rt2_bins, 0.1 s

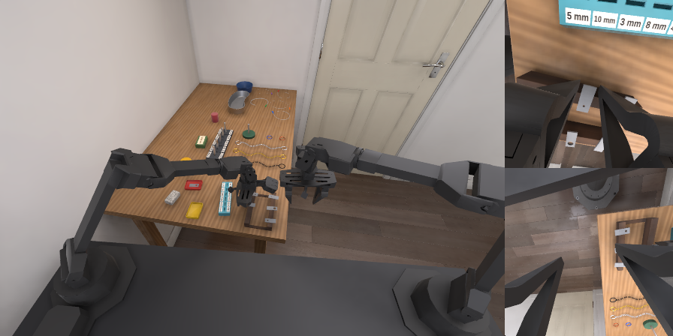R 295 -115 187, -1 -1 -100, -4 100 -1, 66. L 381 68 37, 0 -2 -100, 100 -8 0, 25. Camera -126 6 730, 71 5 -70, 8 -100 0

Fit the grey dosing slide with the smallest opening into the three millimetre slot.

0 128 128 128 128 128 128 0 128 128 127 128 129 128 145
